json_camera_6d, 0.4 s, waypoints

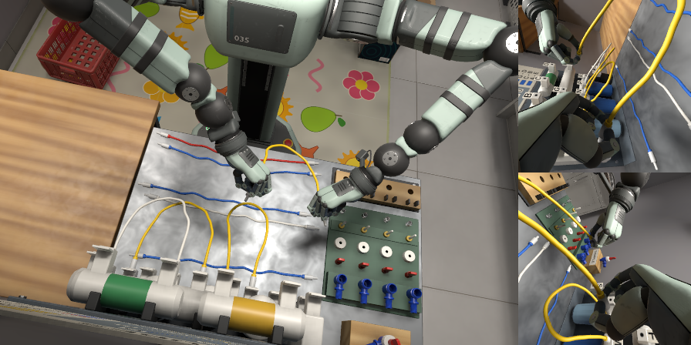R -18 47 796, -13 78 61, 89 37 -27, 2, tips 14 28 90, 15 48 91, 6 38 52, -9 37 47. L 143 102 847, -20 76 61, 94 -2 33, 2, tips 14 -29 90, 15 -48 92, 6 -38 53, -8 -36 47. Base. Camera 956, 10 -39 -91
{"right": {"position": [-0.018, 0.047, 0.796], "rotation": [0.438, -0.511, 0.740, 0.889, 0.366, -0.274], "gripper": 0.002, "thumb": [0.014, 0.028, 0.090], "index": [0.015, 0.048, 0.091], "middle": [0.006, 0.038, 0.052], "ring": [-0.009, 0.037, 0.047]}, "left": {"position": [0.143, 0.102, 0.847], "rotation": [-0.262, -0.644, 0.719, 0.944, -0.018, 0.328], "gripper": 0.002, "thumb": [0.014, -0.029, 0.090], "index": [0.015, -0.048, 0.092], "middle": [0.006, -0.038, 0.053], "ring": [-0.008, -0.036, 0.047]}, "base": [0.000, 0.000, 0.000]}

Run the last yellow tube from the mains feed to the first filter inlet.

{"right": {"position": [0.046, 0.109, 0.776], "rotation": [0.234, -0.609, 0.758, 0.971, 0.110, -0.211], "gripper": 0.000, "thumb": [0.016, 0.042, 0.083], "index": [0.018, 0.034, 0.082], "middle": [0.006, 0.038, 0.052], "ring": [-0.009, 0.037, 0.047]}, "left": {"position": [0.106, 0.153, 0.841], "rotation": [-0.041, -0.664, 0.747, 0.929, 0.250, 0.273], "gripper": 0.000, "thumb": [0.016, -0.043, 0.082], "index": [0.019, -0.033, 0.082], "middle": [0.006, -0.037, 0.053], "ring": [-0.008, -0.036, 0.047]}, "base": [0.000, 0.000, 0.000]}
